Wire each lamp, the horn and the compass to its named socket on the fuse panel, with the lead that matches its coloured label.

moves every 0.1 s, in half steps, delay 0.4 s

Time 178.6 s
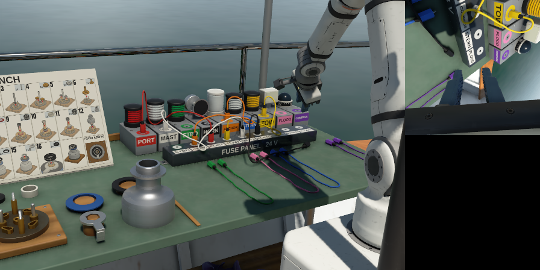C520 R582605614513573567462442571028e589501508

R521584533479492465500
R521568527487498483500
R515542517495502495500
R507516508
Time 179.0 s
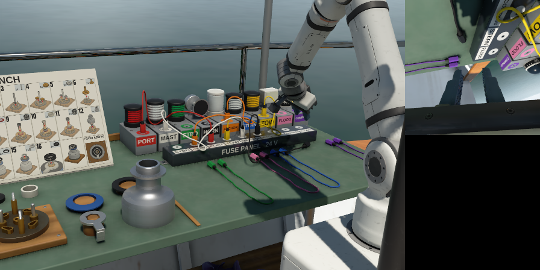C520 R585616619538571559429481568028e582509521

hold
hold
hold
hold
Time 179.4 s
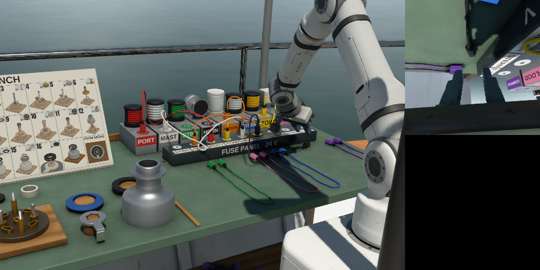C520 R589630625547571553426500567028e578520534

R507514508500498500500
R515528516500494500500
R519538518500492500500
R517536516500494500500
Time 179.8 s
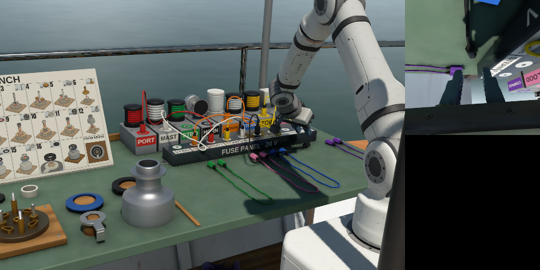C520 R589630625548571553426500567028e578521534

R512536513
R508534510
R505526505
R502514500
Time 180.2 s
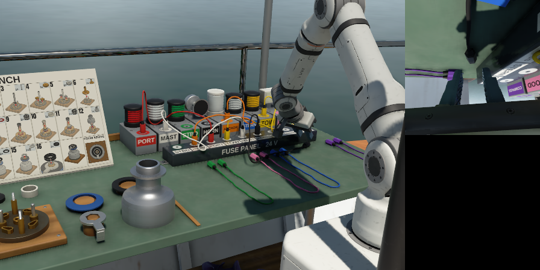C520 R591635627546571554424500565028e580524537

R500506498
hold
hold
R500500500500500500472
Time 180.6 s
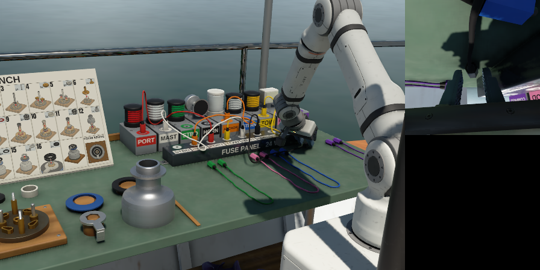C520 R593642630545571554423500564028e580528542

hold
hold
hold
hold
hold
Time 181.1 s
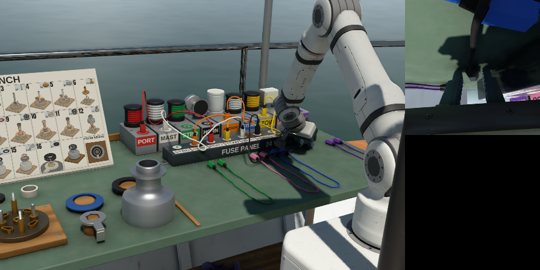C520 R593643629545571555423500564028e580529542

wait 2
R501482494502500500500
R503462488
R497430475506498501500
R492406463508494502500
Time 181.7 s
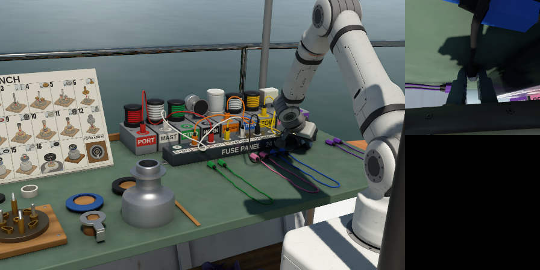C520 R593643629545571555423500564016e580529542

R476392452506482499500
R460396448505466495500
R448410448503448486500
R441424450500434480500
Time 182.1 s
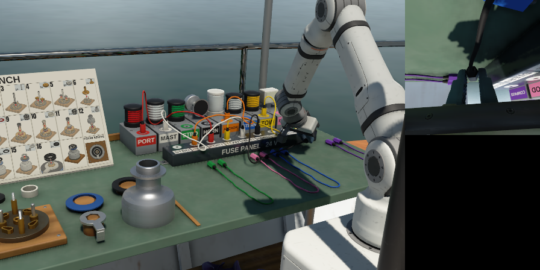C520 R593635627545570556422499563016e581523537

R440438456497428477500
R439450458495426474500
R437458462498428473500
R433462461498428471500
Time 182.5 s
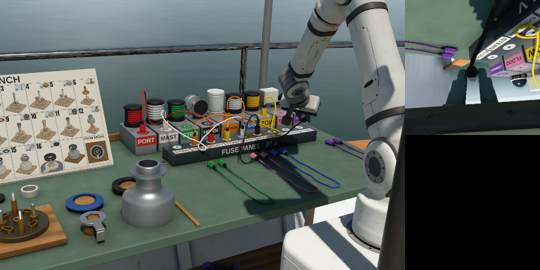C520 R586614617533565568410500543016e583507518

R430466462499430469500
R430470462499430467500
R428476464499430465500
R426478466502432462500
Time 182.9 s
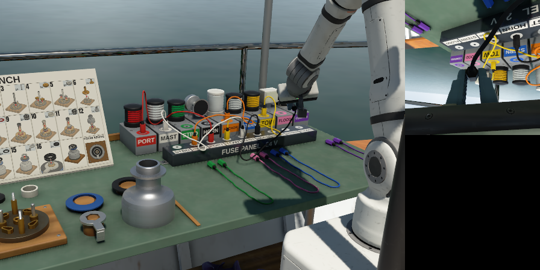C520 R573603608506563577402519492016e588499502

R425482467503434460500
R425484467505436458500
R425488469505436458500
R424492471506436454500
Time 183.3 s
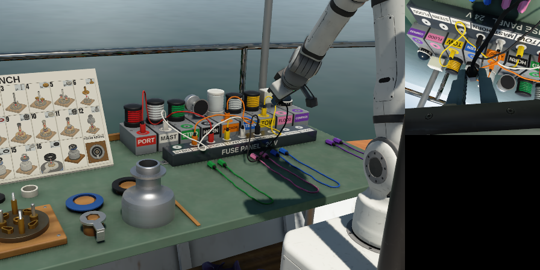C520 R558597600483566573425540447016e590495493

R426496474508438453500
R428500474511440451500
R429502477513442450500
R432506481513442450500
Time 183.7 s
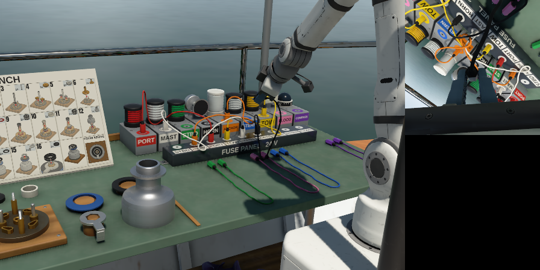C520 R543594593471571564472558423016e589495490

R434510484515444448500
R435512486517446448500
R435514488520448447500
R438516493522448445500
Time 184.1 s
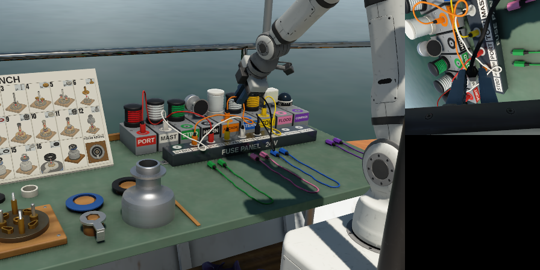C520 R528594588472578556529563427016e584496491

R437522497524450446500
R436528501526452446500
R429540507526454446500
R420552518525458450500
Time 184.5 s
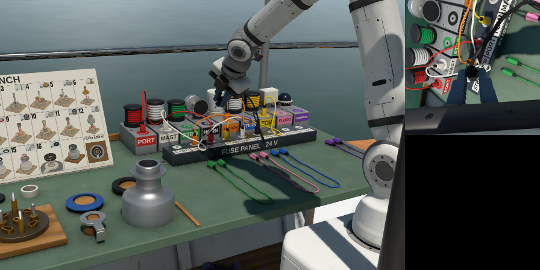C520 R514596586481581556575549455016e575498494

R420566530518472465500
R430572540508486483500
R453560537501496494500
R476540527
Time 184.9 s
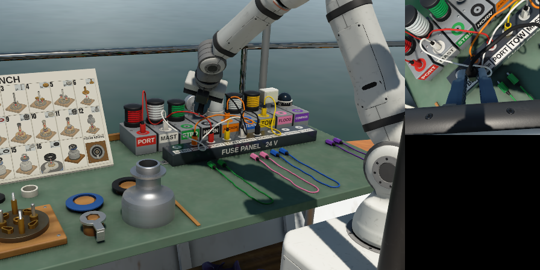C520 R500602586492576565598517492016e561505499

R493518515
hold
hold
hold
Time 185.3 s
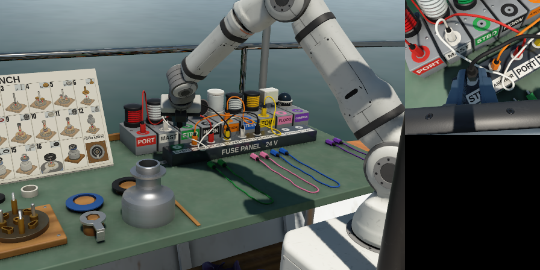C520 R486616594496572569600499506016e546518507

hold
hold
hold
R500484500502500500500
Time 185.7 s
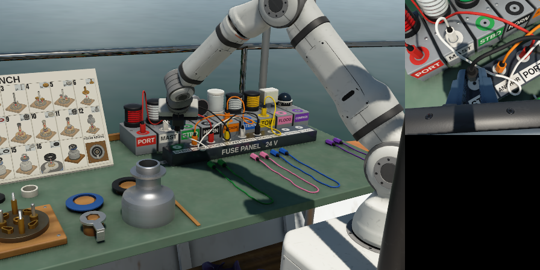C520 R485618596496572569600500506016e544520509

R503466505503500503500
R512440519505502507500
R522424540506506510500
R534426562507506508500
R542440579505506503500
R550462591502506500500
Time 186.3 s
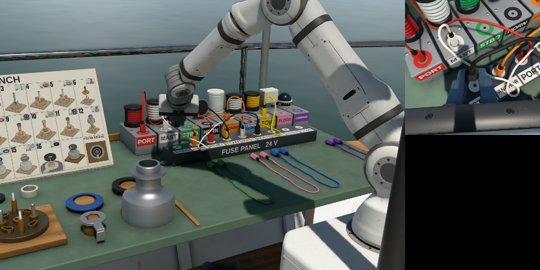C520 R485614596495571570600501506016e545518508

R553480595500506498500
R553502597498504498500
R552520593497504495500
R548540582495502493500
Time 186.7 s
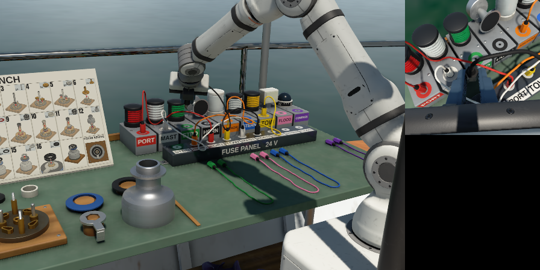C520 R493600610495568573600505501016e552515510

R539556566495502493500
R524554540497502495500
R509540516497502497500
R502520502
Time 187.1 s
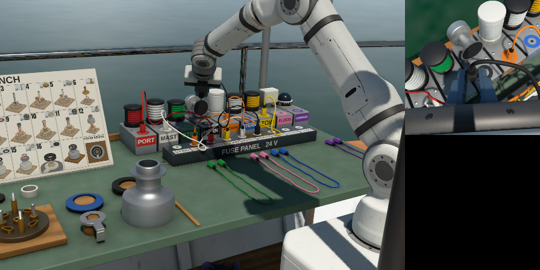C520 R504601629499570572600503498016e555519520

hold
hold
hold
hold
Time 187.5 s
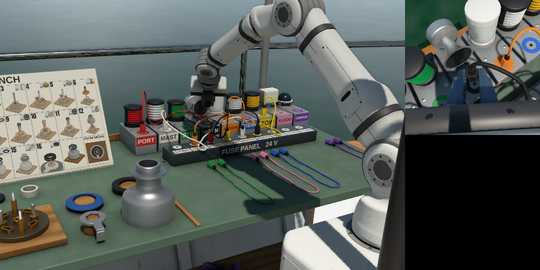C520 R509611637503572569600499497016e554527528

hold
hold
R500520500494500501500
R500542500487500501500
R502548502
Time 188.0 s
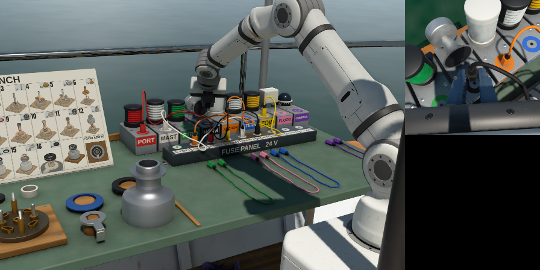C520 R508612637503572569600499497016e554528529

R500538500
R500524498
R500520498
R500516498
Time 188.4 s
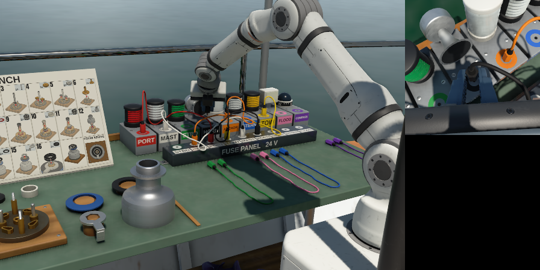C520 R508617637502576565600500497016e554530530

R500514498
R500518500
R500526500498498500500
R500534500496498499500
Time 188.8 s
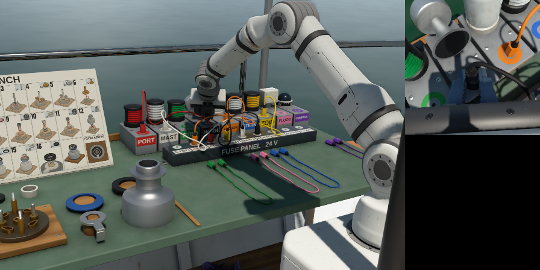C520 R508623637502576565600500497016e553532532

R500540500
R500540500
hold
hold
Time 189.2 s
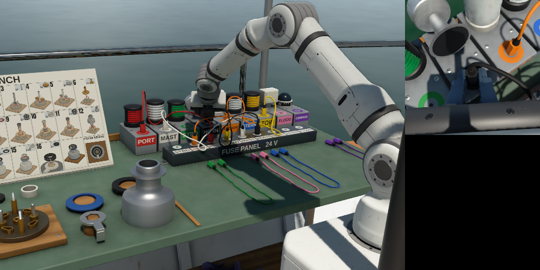C520 R509625637502575566600500498016e552534533

R500514500
R500498498
R500496498
R500494498500500500500
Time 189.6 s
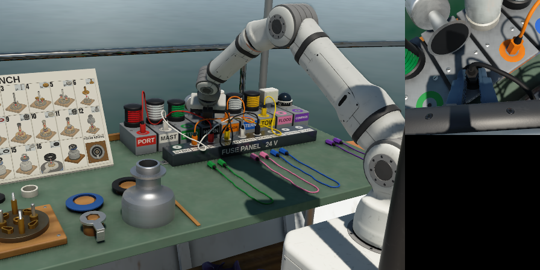C520 R508626637502574567600500498016e552534533

hold
hold
R500494498500500500512
hold
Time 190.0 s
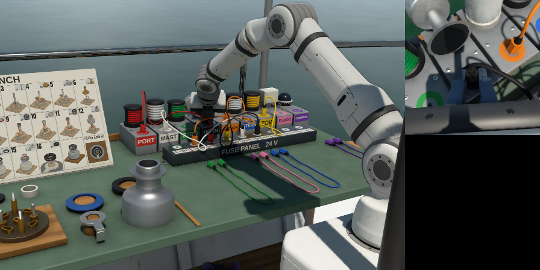C520 R508626637502576565600500498016e552534533

hold
hold
hold
hold
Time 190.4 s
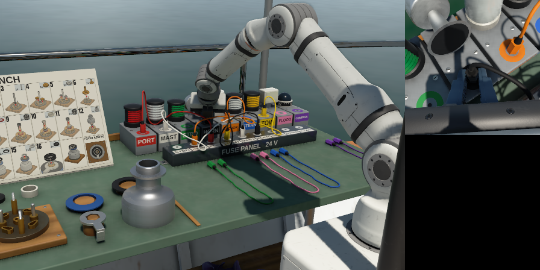C520 R508626637502576565600499498016e552534533

hold
hold
R500488490
R502468474500498500500
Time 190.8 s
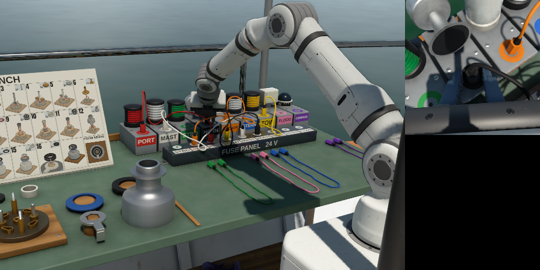C520 R508625637502576565600500498028e552533533

R500440451502496502500
R501420431502494502500
R502410416502494502500
R505408409499496506500
R507414403495504522500
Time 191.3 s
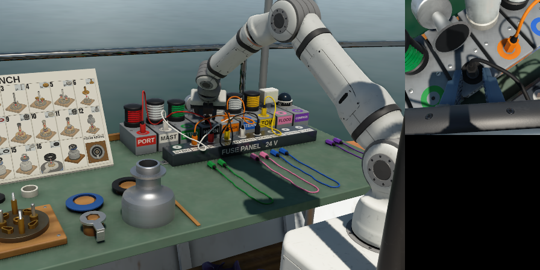C520 R509621633501576565600500499028e553531531

R507422401492514537500
R508438408487526550500
R507454420483536560500
R508470432478542565500
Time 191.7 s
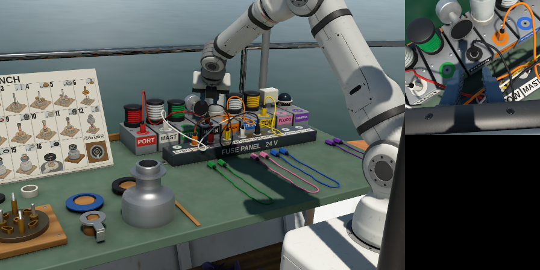C520 R509602616496575566600504502028e559514516

R509480439476544564500
R510490443474544562500
R509498447473544560500
R510506453471546557500
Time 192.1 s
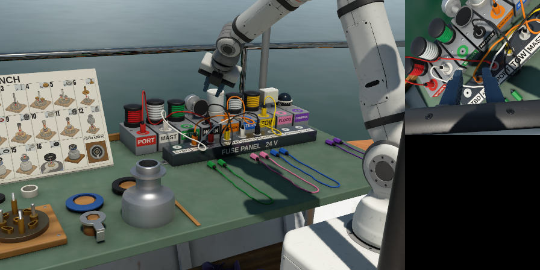C520 R510591597479576562589540481028e571502500

R509512457472548555500
R509518459470548553500
R508524461470550553500
R509530467469550551500
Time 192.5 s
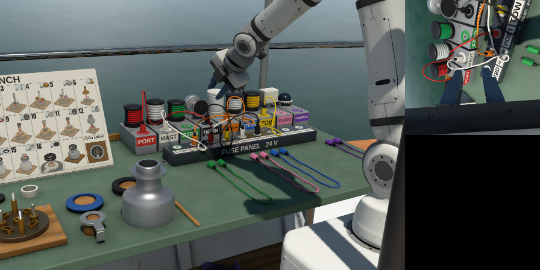C520 R512589585464573558552567447028e580496491

R508536471469550547500
R505540475470550545500
R507544479470552545500
R506550483470554545500
